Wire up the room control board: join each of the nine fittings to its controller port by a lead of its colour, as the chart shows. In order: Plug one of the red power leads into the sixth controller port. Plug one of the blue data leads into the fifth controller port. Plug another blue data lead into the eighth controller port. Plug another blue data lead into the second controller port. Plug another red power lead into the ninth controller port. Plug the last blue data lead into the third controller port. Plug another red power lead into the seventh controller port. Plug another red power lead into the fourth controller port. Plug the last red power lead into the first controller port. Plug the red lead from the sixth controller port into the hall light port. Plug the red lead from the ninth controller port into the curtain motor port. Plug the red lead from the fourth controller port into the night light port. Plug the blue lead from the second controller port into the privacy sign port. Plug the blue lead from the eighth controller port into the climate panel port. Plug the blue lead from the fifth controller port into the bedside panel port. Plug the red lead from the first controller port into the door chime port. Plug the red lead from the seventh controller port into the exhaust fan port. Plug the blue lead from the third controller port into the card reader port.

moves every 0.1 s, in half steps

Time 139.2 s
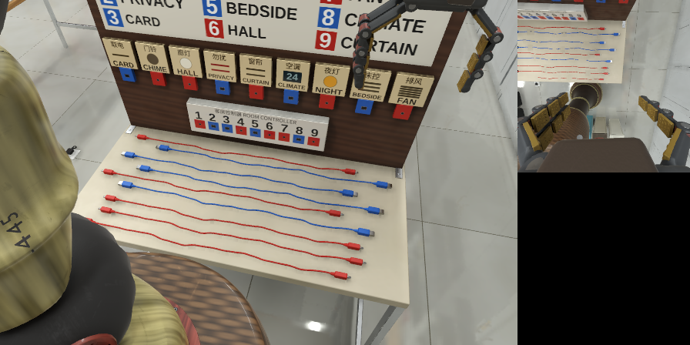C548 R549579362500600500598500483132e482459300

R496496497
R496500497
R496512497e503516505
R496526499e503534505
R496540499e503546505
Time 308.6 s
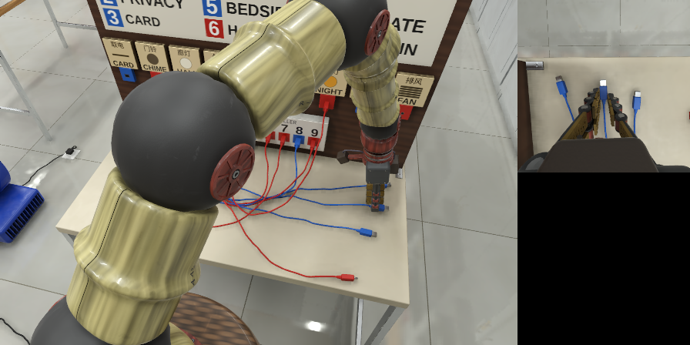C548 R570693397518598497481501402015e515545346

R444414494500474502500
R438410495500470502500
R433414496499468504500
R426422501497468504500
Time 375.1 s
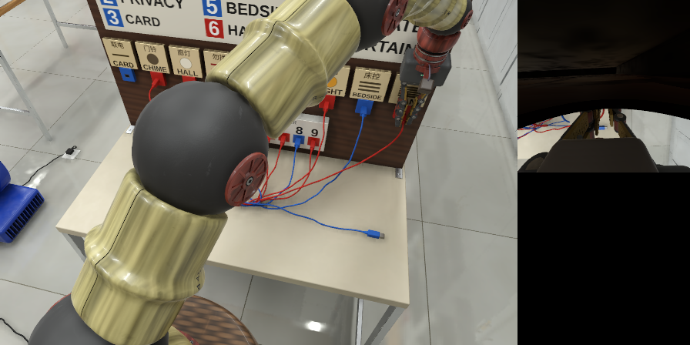C548 R585648428503599511597500475012e519541346

R500492518504500499500
R501492523507500497500
R503490525
R502490527
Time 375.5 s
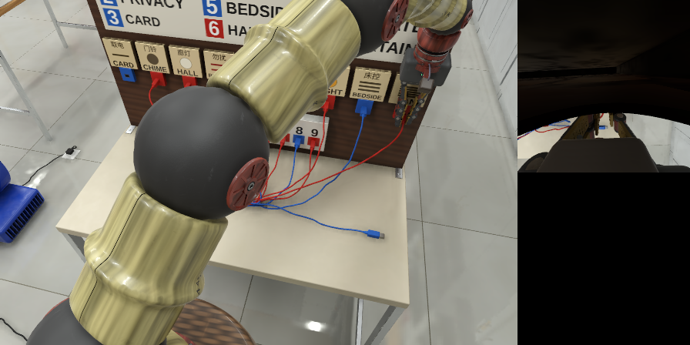C548 R585647428503599511597500475012e519542348

R498498502500500500500
hold
hold
R498492502
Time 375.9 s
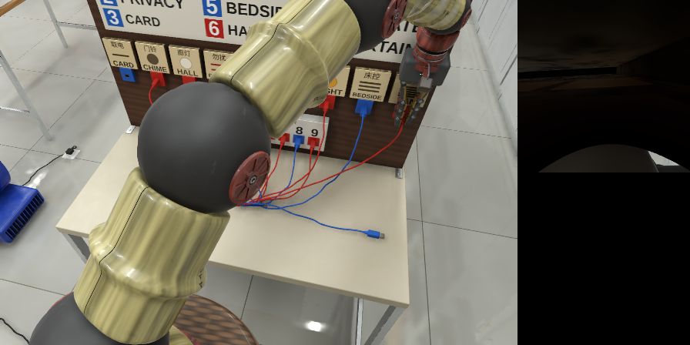C548 R585648429503599510597500475012e519542348

hold
hold
hold
hold
R498490502504498499500
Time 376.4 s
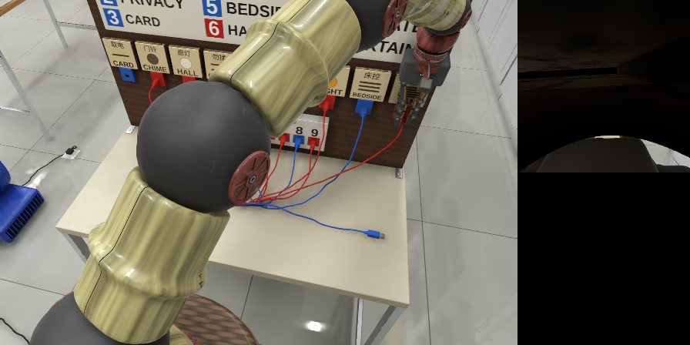C548 R585648429503599511597500475012e519541347

R497488504507498497500
R499486506
R499484512507500497500
R501482516
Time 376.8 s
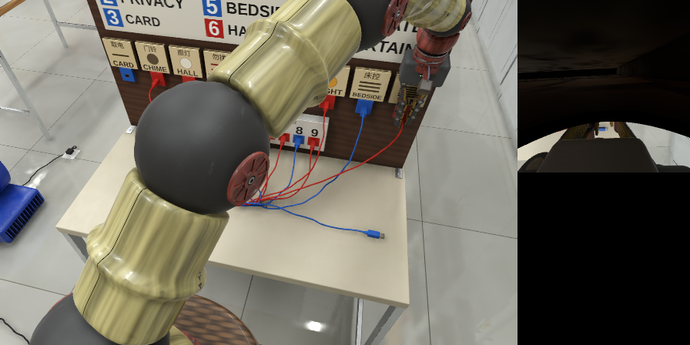C548 R585648429503599512597500475012e519541347

R500482520
R501480523509500498500
R501480523
R500480518509498496500
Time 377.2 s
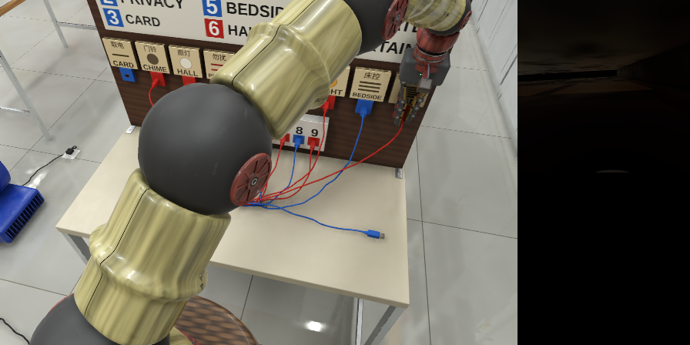C548 R586648431503599512597500475012e519542348

hold
R499482512507498497500
R499482506504500499500
R498484502504500499500
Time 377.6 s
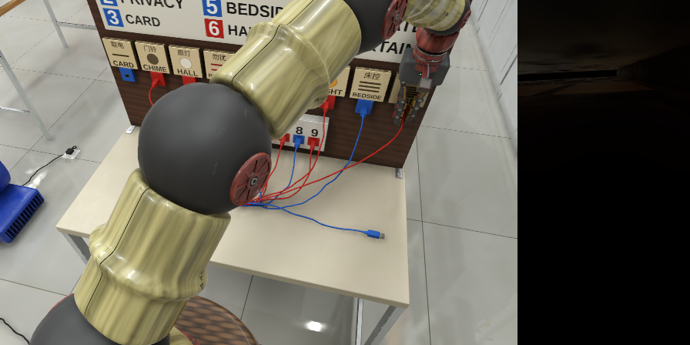C548 R586648431503599512597500475012e519542348

R498486498502500500500
R497488493
R498488491500498500500
R496490491
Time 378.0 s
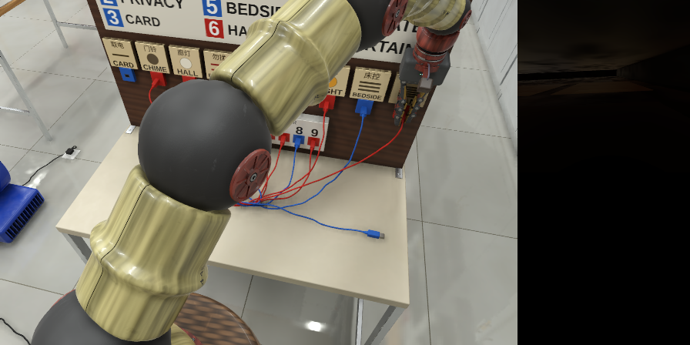C548 R586648431503599512597500476012e519541347

hold
hold
R495490493
R496490497502500500500
R497490504502500498500
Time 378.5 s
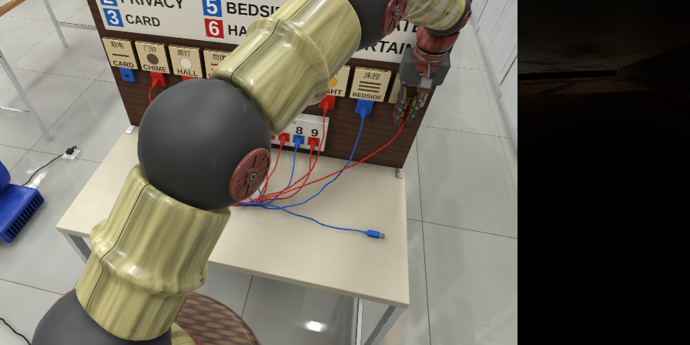C548 R586648431503599512597500476012e519541347

R496488507505500497500
R498488512
R499486514
hold
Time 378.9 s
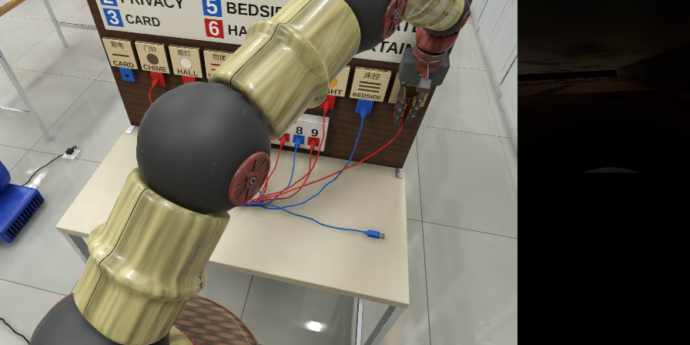C548 R586648431504599512597499475012e519542348

hold
R499488506
R498490502504498499500
R498490500
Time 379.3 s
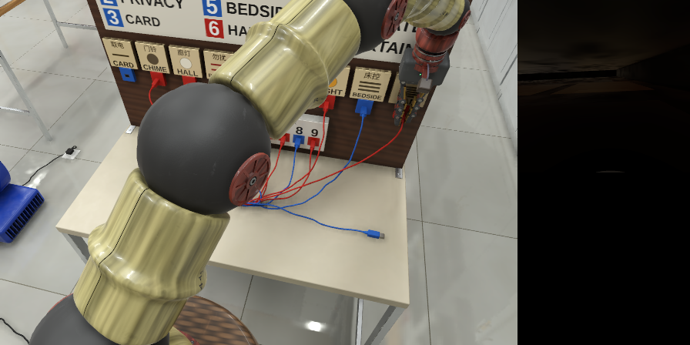C548 R586648431504599512597499476012e519542348

R498492500502500500500
hold
hold
R496492499502500498510
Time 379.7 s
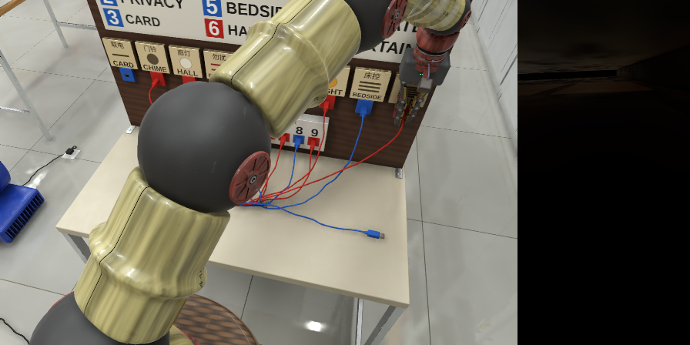C548 R586648431503599512597500476012e519542347

R496490497502500498508
R494484491
R493478484
R491472476500504500500
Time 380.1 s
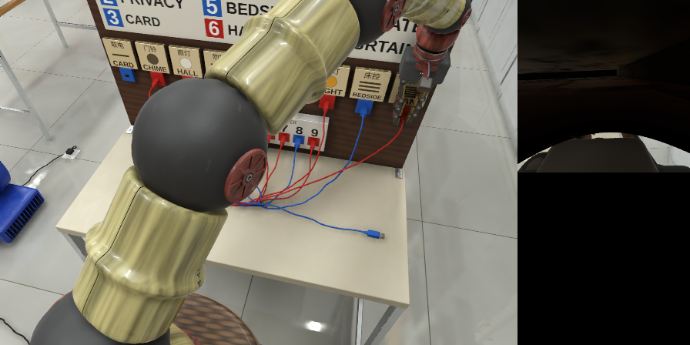C548 R585646429504599513597499476020e518539346

R490468471500512500500
R487466465500520500500
R480472457500526502500
R479480453500532502500
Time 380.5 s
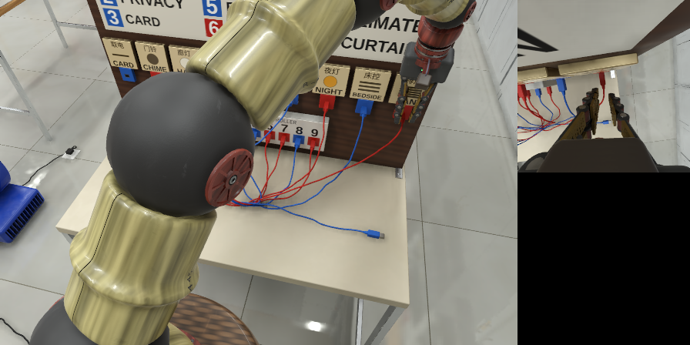C548 R583641422505599513593500463020e515531341

R480492451500536500500
R480510451498538500500
R479522453498538502500
R479532453500538502500
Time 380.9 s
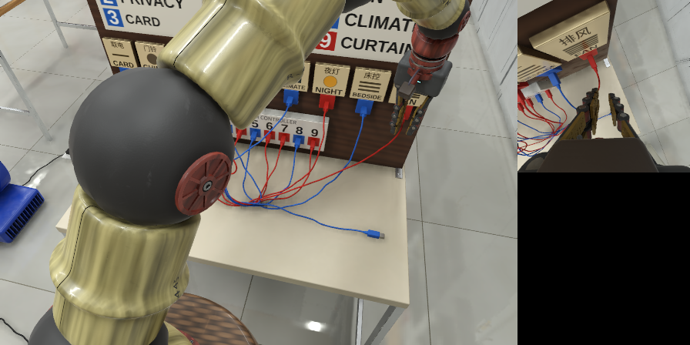C548 R579643412508599511579500439020e511525336

R481536453500538500500
R482538451500538500500
R482540451500538500500
R482540451500538500500
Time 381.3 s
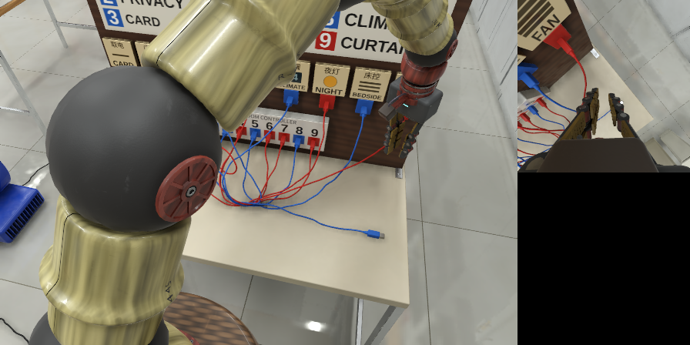C548 R576651402511599508559501419020e510523333

R482540451500538502500
R481538453500538500500
R482542451498538500503
R479540453500538500500
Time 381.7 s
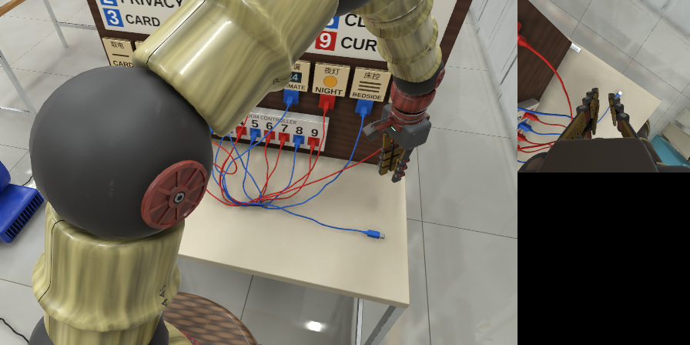C548 R572661392512599505534501406020e509524331

R481540453500538500500
R481540453500538500500
R481542453500538500500
R482542461500538500500
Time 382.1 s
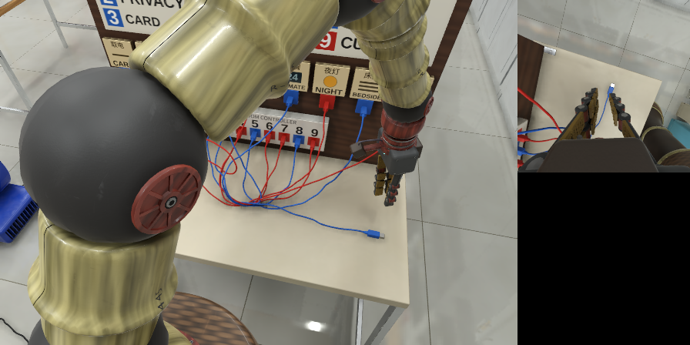C548 R569670383513599502507501400023e510525330

R480546469500538500500
R483554482500534500500
R486562491500530500500
R488560498500522500500
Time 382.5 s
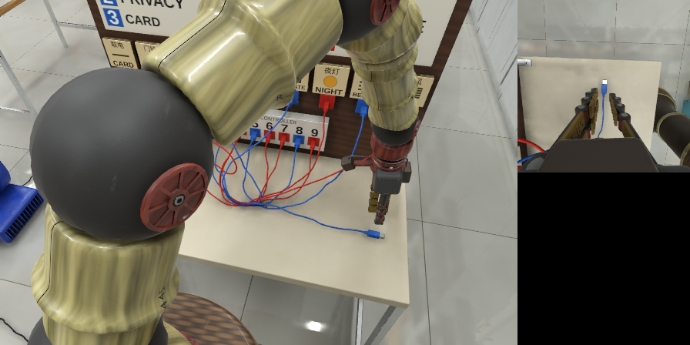C548 R566682379512599499481501402023e512532333

R490554498500516500500
R494538499
R495526497
R498510500
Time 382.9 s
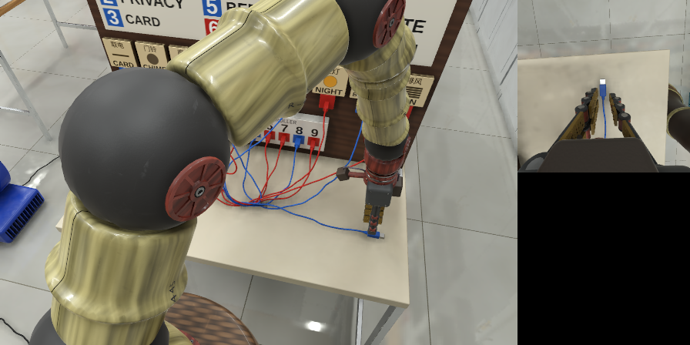C548 R565692379512599497474501403023e515538336

hold
hold
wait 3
R499496496
hold
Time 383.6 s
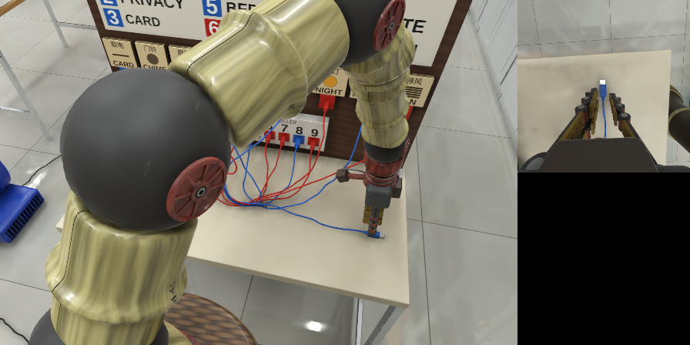C548 R565693379512599498474501403023e515539336

hold
hold
R498502500500502500500
R498508502
R498514502498502500500
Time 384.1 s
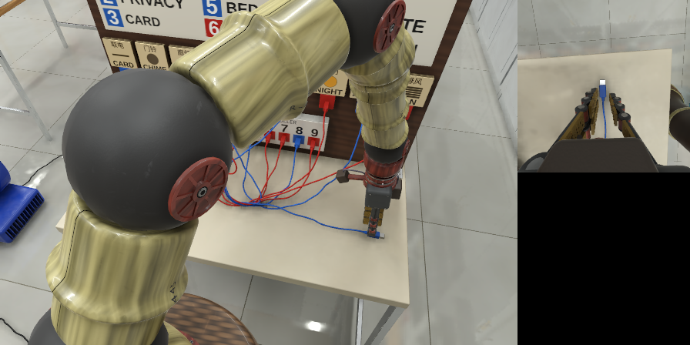C548 R565693379512599498473501404023e515540337

R500518502
R498520500500502500500
R498520500
R498514500
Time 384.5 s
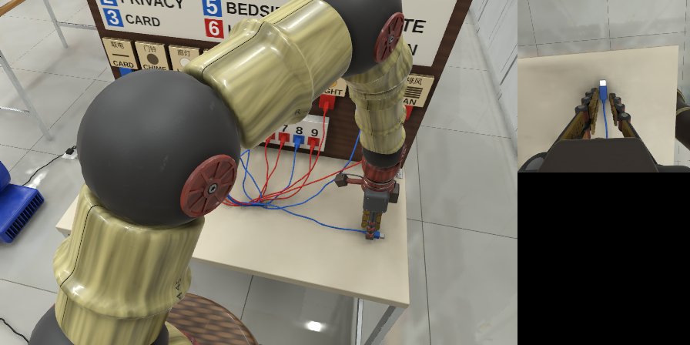C548 R565699379512599496472500404023e517544338

R498506500
R498500498
R498498498
R498498498500500500477
hold
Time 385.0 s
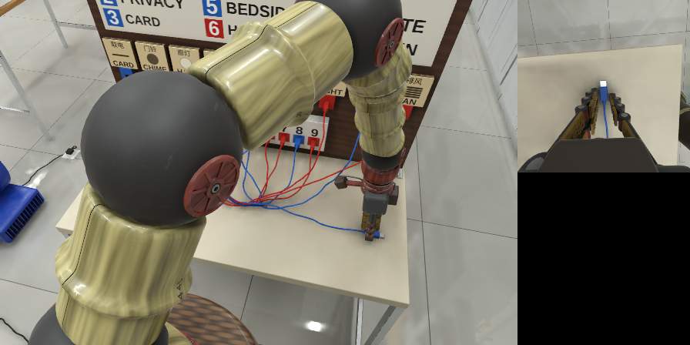C548 R565700379512599497472500404023e517545339

hold
hold
hold
hold
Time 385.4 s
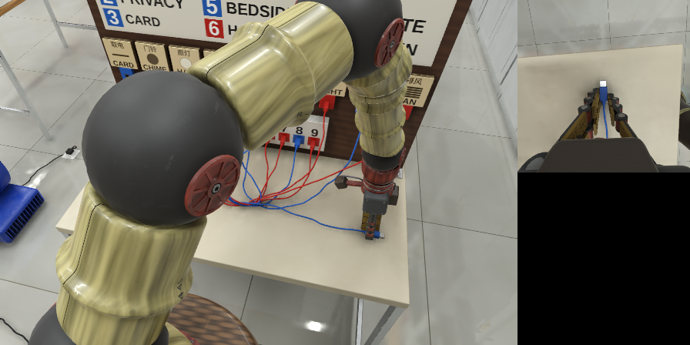C548 R565700379512599497472500404016e517545339

hold
hold
hold
hold
R494488499
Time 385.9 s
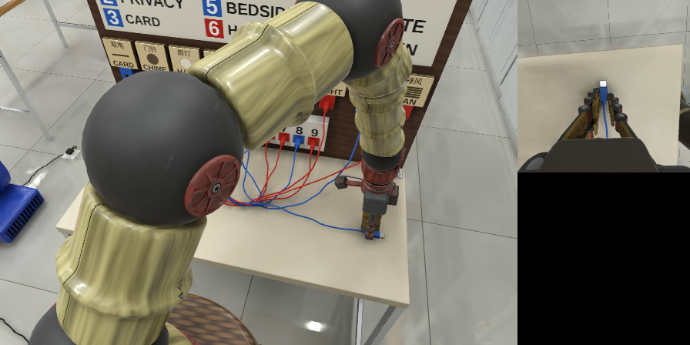C548 R565700379512599497472500404015e517545339

R490478500
R483460505500496498500
R474444507500492500500
R461426512500486500500
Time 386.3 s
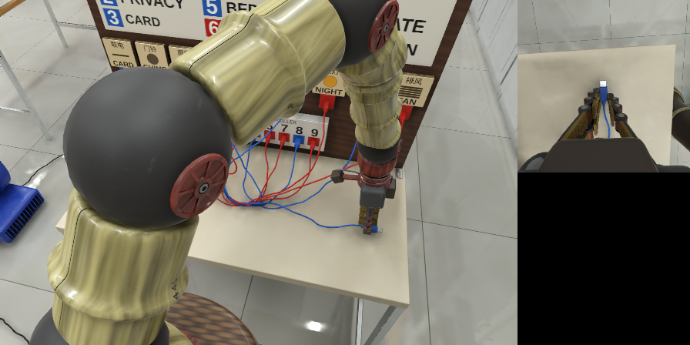C548 R562693380512599497475500403015e513539337

R450416514500482500500
R441410516498480502500
R437412517498478502500
R430424522500476502500
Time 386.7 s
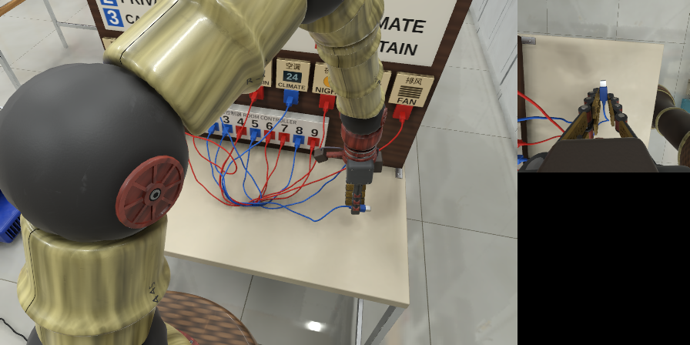C548 R550676384513599499489500401015e502525333

R421438524500476502500
R413454527500478502500
R404466529500478502500
R398476530500476502500
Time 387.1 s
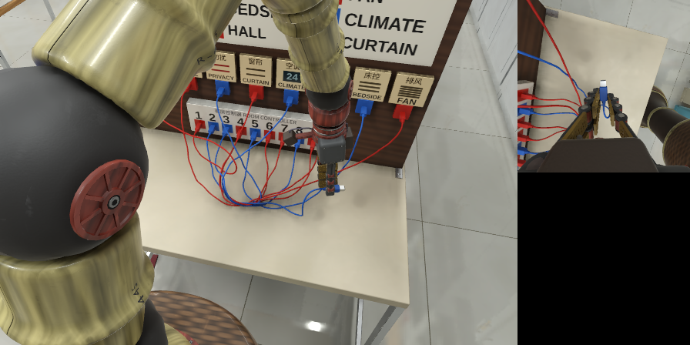C548 R533666389513599501506500400015e490517331

R393480531500476502500
R393482531500476502500
R393482531500476502500
R395482531500476502500
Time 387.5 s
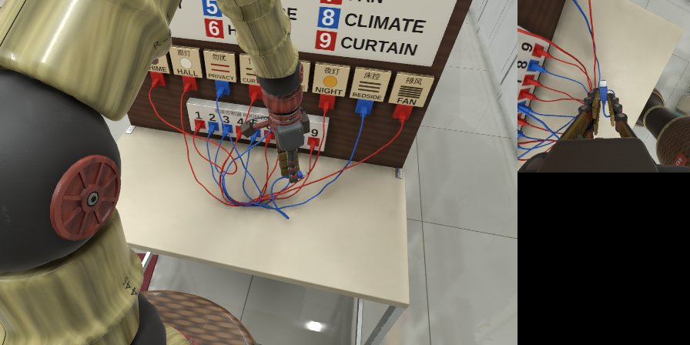C548 R513663395513599503522500402015e478513331

R396482529500478502500
R395482531500478502500
R395480531502476502500
R395482531501476504500
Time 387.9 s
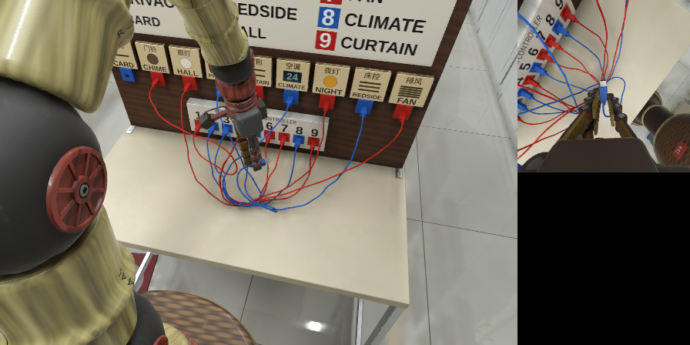C548 R491659402513599504537499407015e467511332

R396482529499476504500
R396482529500476502500
R397482531500476502500
R397482531500476502500
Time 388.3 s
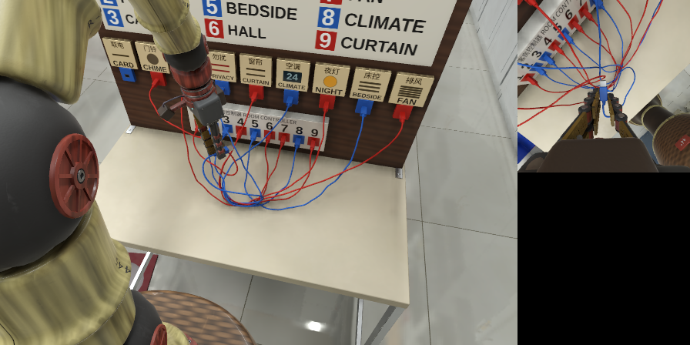C548 R466655409511599506555499416015e458510333

R397482531500476502500
R397480531502478502500
R398482530502478502500
R398482530502476502500
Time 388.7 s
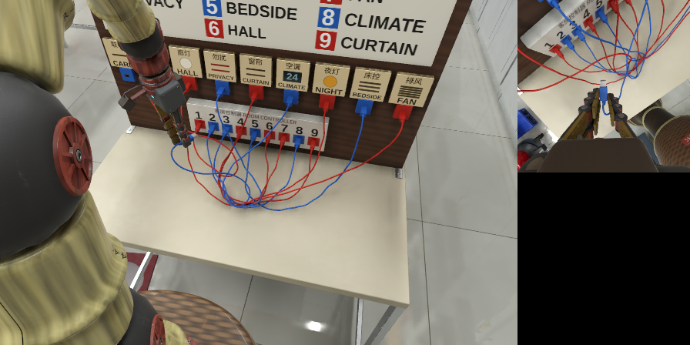C548 R445652416510599508568499427015e448511335

R398480530500476502500
R398480530500476502500
R398482530500476502500
R401482532500478502500
